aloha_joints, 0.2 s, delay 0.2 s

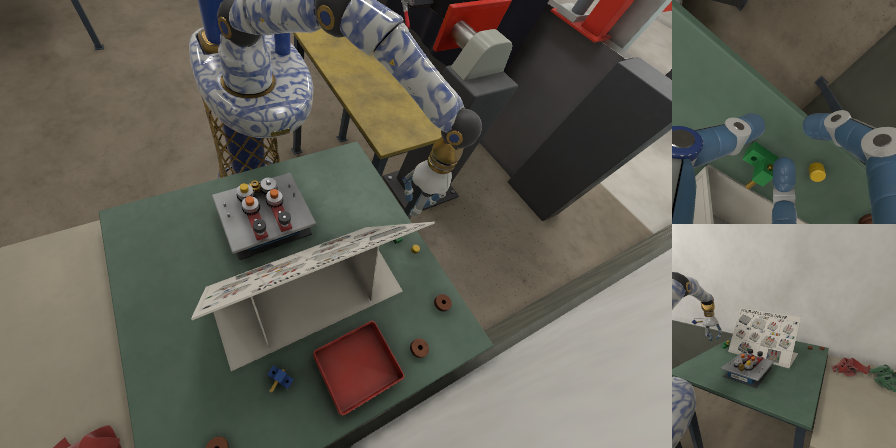R joints -24 58 6 58 -7 65 17, 607 275 71, 1 -2 -100, 97 24 1, 34, tips 0 -25 146, 21 12 146, -22 13 146. Torso joints 575. Base. Camera 914 -191 725, -42 31 -85, 42 90 12
[-0.424, 1.004, 0.106, 1.006, -0.121, 1.136, 0.290, 0.24, 0.000, -0.025, 0.146, 0.021, 0.012, 0.146, -0.022, 0.013, 0.146, 0.575, 0.000, 0.000, 0.000]

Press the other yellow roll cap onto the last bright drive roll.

[-0.430, 1.017, 0.108, 0.985, -0.119, 1.133, 0.295, 0.24, 0.000, -0.024, 0.146, 0.021, 0.012, 0.146, -0.022, 0.013, 0.146, 0.575, 0.000, 0.000, 0.000]
